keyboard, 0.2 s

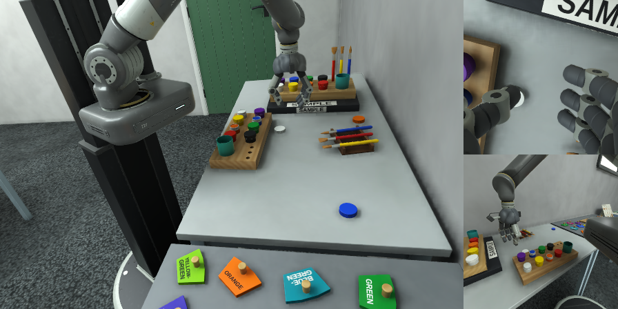R 156 435 1014, -1 100 0, 100 1 -3, 47, tips 0 -36 176, 30 34 178, 0 34 178, -30 34 178. Base. Camera 530, -8 53 84, 99 14 0

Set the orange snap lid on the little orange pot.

> d44 f7 s9
